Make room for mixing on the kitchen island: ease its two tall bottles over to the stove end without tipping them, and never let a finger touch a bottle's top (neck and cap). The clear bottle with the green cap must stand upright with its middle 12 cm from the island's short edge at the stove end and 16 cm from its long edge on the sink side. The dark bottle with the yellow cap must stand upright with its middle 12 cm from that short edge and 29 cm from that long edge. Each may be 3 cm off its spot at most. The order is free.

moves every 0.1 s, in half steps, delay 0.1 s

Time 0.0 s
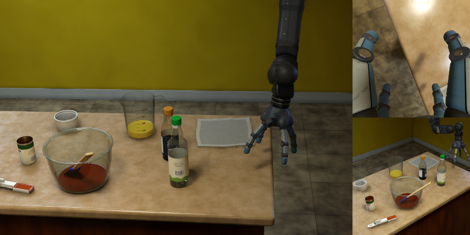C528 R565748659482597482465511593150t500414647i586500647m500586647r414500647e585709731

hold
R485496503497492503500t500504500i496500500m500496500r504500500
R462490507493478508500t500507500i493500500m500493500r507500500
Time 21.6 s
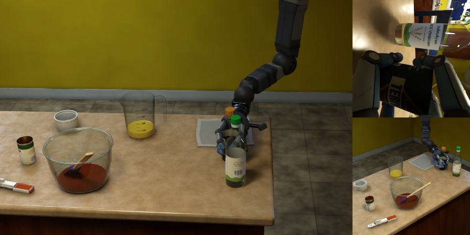C528 R531750663471533410426433499033t500467645i517498643m498517642r477502643e591721769

R517510499
R507510498
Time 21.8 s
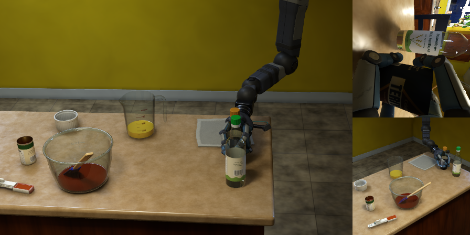C528 R535751663473532409426433498033t500467645i517498643m498517642r477502643e592722770

R504506498
Rt499517494i493503498m505495499
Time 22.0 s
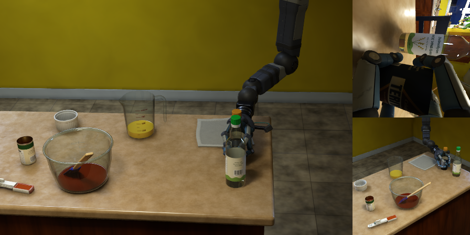C528 R536752663474532409426433498033t500468645i517498643m498517642r478502643e593722770

hold
hold
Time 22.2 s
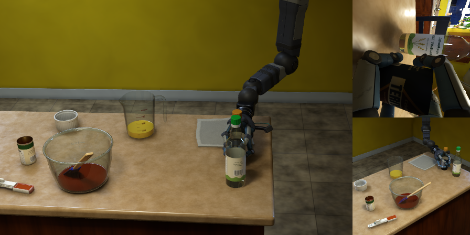C528 R536752663474532409426433498033t500468645i517498643m498517643r478502643e593722770

R500502500500500500500t500509497i496502499m502497499r511496496
Rt500500499i500500499m500499499r501500500
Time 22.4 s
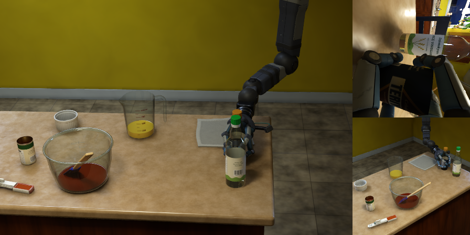C528 R536752663474532409426433498034t500468645i517498643m498517643r478502643e593722770

Rt500499500i501500500m500500499r500499500
Rr500498500
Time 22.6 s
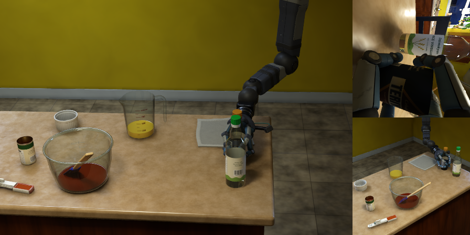C528 R536752663474532409426433498036t500467645i518498643m498519643r477503644e593722770

Rt500500501i500501500m501500500r500498500
R500502500t500499500i501501500m501500500
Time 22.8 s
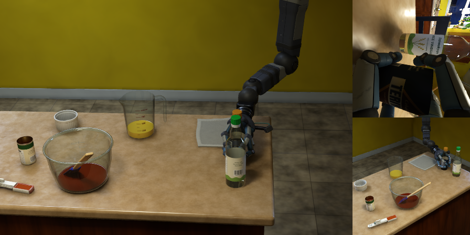C528 R536752663474532409426433498038t500465645i519497643m497519643r475504644e593722770

Rt500496500i505501501m501505501r496498500
Rt500489500i517502502m502517502r485496501
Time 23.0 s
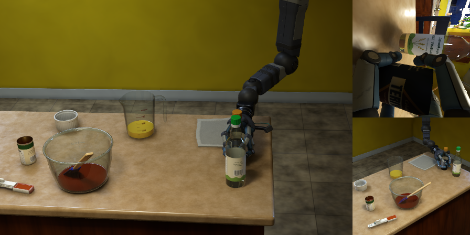C528 R536752663474532409426433498039t500465645i520497643m497520643r475504644e593722770

Rt500484501i528503503m503528503r478495502
Rt500484501i531503501m503534501r477497501
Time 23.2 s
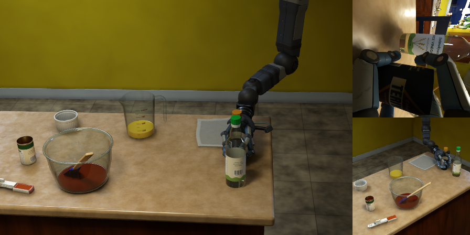C528 R536752663474532409426433497048t500461645i525498644m498524644r471502644e593722770

Rt500487501i520501501m501524501r484499501
Rt500490500i512500500r488501500
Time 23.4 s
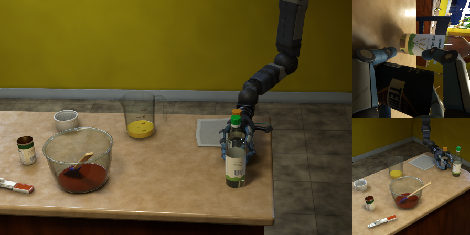C528 R536752663474532409426433498078t500449646i543500646m500544646r456499646e593722770

Rt500490501i508499501m499507501r490501501
Rt500490500i509500500m500507500r489501500
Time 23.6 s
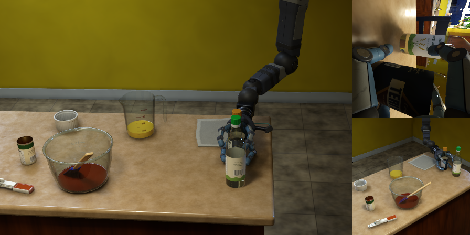C528 R536752663474532409426433498096t500443646i553500646m500555646r448499646e593722770

Rt500489500i511500500m500509500r489500500
Rt500492500i510500500m500508500r491500500
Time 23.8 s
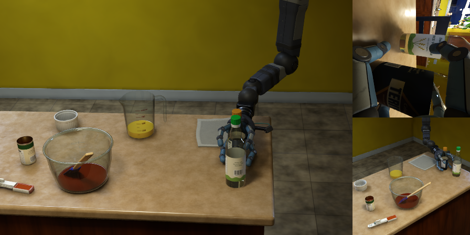C528 R536752663474532409426433498106t500437647i557500647m500559646r442500647e593722770

Rt500496500r494500500
Ri503500500
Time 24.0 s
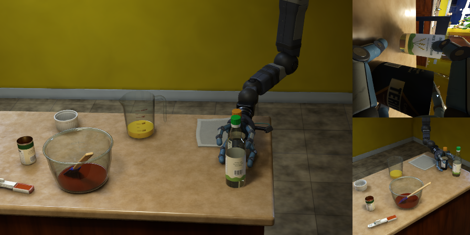C528 R536752663474532409426433498117t500430647i564500646m500564646r436500647e593722770

hold
Rm500501500
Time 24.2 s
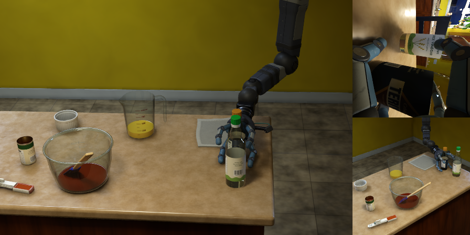C528 R536752663474532409426433498120t500430647i567500647m500566647r434500647e593722770

R500500503
R501498508
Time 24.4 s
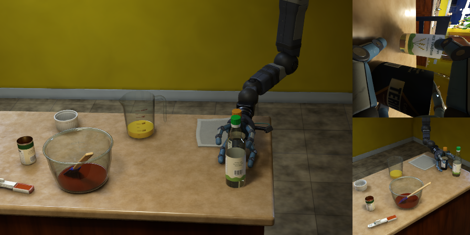C528 R536752663474532409426433498120t500430647i567500647m500566647r434500647e593722770

R504496514
R507494517t500501500
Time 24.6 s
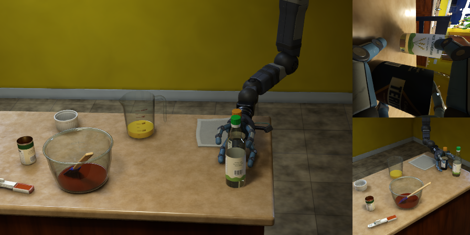C528 R536752663474532409426433498121t500430647i567500647m500567647r434500647e593722770

R507494519t500502500
R504492522t500503500
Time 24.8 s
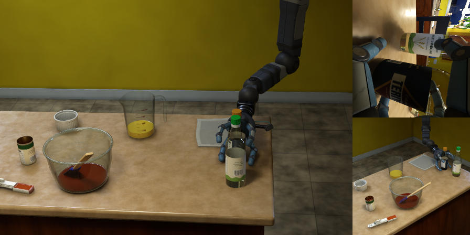C528 R537752665474532409426433497121t500430647i567500647m500567647r434500647e594722771

R506492526
R509490532
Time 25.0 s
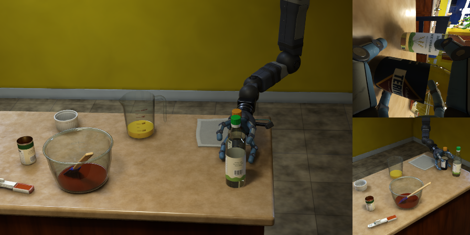C528 R537751668474532409426433498119t500431647i567500647m500567647r434500647e596722773

R513488537t500501500
R513486546
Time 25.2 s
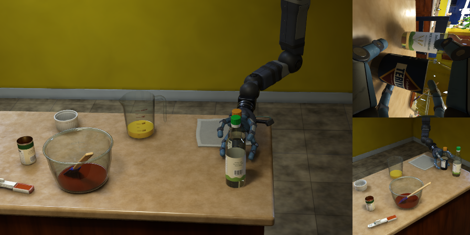C528 R538750671474532409426433497118t500432647i567500647m500567647r434500647e598722775

R516482558
R519478572
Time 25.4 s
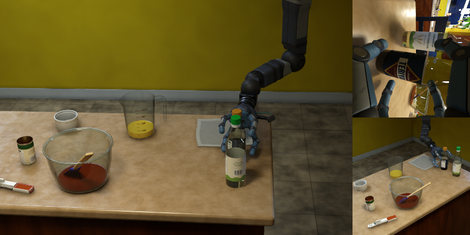C528 R539748676474532409426433498118t500433647i567500647m500567647r433500647e601722777

R531472577501502498500
R545462576504508498500
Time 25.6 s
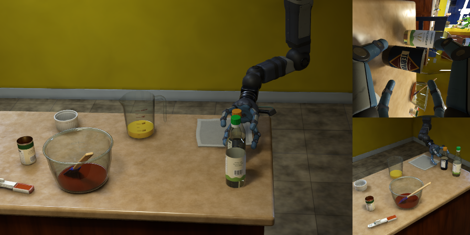C528 R541746683474533409426433497118t500433647i567500647m500567647r433500647e607721779

R556458564507512498500
R559456548508514497500
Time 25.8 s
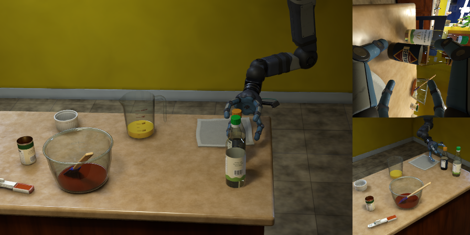C528 R546742692472534410425433498118t500433647i567500647m500567647r433500647e615720780

R553458533508512497500
R546464526508510497500
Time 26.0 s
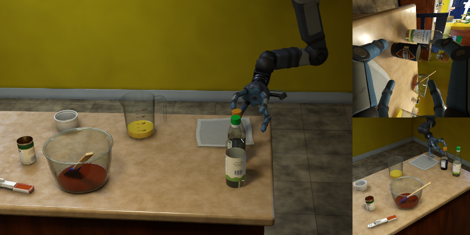C528 R552737697467537413425434500118t500433647i567500647m500567647r433500647e625717781

R530476518505508497500
R515490507
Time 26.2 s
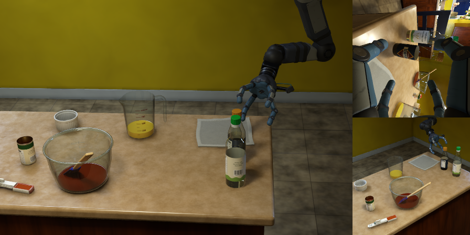C528 R557734700465541416424435501118t500433647i567500647m500567647r433500647e631714783

hold
hold
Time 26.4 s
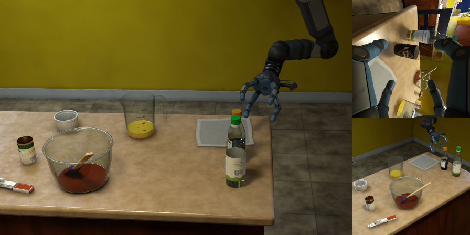C528 R559732701464542417423436501118t500433647i567500647m500567647r433500647e633713785

hold
hold
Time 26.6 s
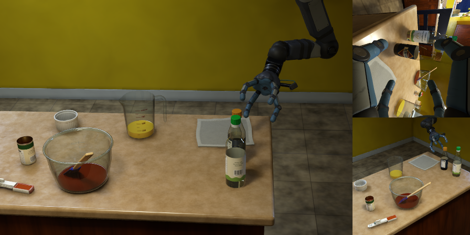C528 R559732701464542417423436502118t500433647i567500647m500567647r433500647e633713785

hold
hold
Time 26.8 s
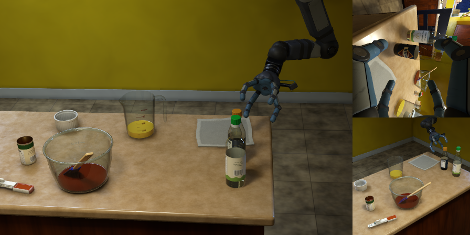C528 R559732701464542417423436502118t500433647i567500647m500567647r433500647e633713785

hold
hold
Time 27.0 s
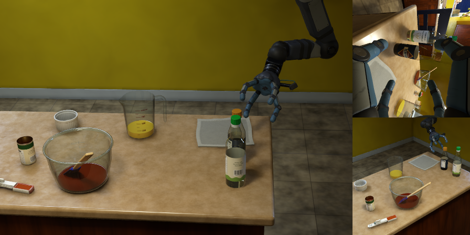C528 R559732701464542417423436502118t500433647i567500647m500567647r433500647e633713785

hold
hold
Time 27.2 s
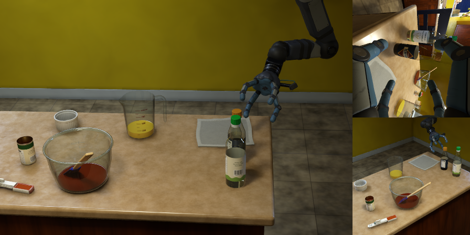C528 R559732701464542417423436502118t500433647i567500647m500567647r433500647e633713785

done
